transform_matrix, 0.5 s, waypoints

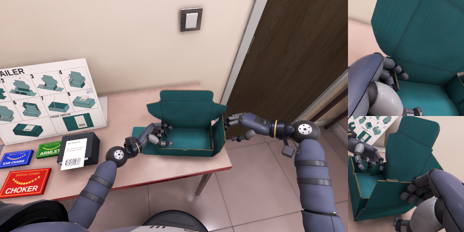R 464 -153 106, -2 51 -86, 49 75 43, 32, tips 15 23 124, 21 70 125, 4 71 125, -13 71 121, -28 73 109. L 455 79 50, 21 -90 -39, -98 -21 -4, 35, tips 18 -12 125, 18 -81 125, 7 -43 73, -10 -40 65, -21 -39 58. Base. Head 9 54. Camera 120 9 662, 58 9 -81, 15 -99 0
right matrix: -0.870 0.493 -0.017 0.464 0.417 0.754 0.508 -0.153 0.263 0.435 -0.861 0.106; gripper: 0.032; thumb: 0.015 0.023 0.124; index: 0.021 0.070 0.125; middle: 0.004 0.071 0.125; ring: -0.013 0.071 0.121; little: -0.028 0.073 0.109
left matrix: 0.047 -0.977 0.206 0.455 -0.386 -0.208 -0.899 0.079 0.921 -0.038 -0.387 0.050; gripper: 0.035; thumb: 0.018 -0.012 0.125; index: 0.018 -0.081 0.125; middle: 0.007 -0.043 0.073; ring: -0.010 -0.040 0.065; little: -0.021 -0.039 0.058
base: 0.000 0.000 0.000
head: 0.149 0.950

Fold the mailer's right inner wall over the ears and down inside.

right matrix: -0.995 -0.089 -0.038 0.455 -0.095 0.823 0.560 -0.091 -0.019 0.561 -0.827 0.088; thumb: 0.015 0.024 0.124; index: 0.021 0.071 0.125; ring: -0.013 0.072 0.122
left matrix: 0.055 -0.978 0.204 0.456 -0.375 -0.209 -0.903 0.079 0.925 -0.026 -0.378 0.043; thumb: 0.015 -0.013 0.125; index: 0.015 -0.081 0.126; middle: 0.007 -0.044 0.072; little: -0.021 -0.039 0.057
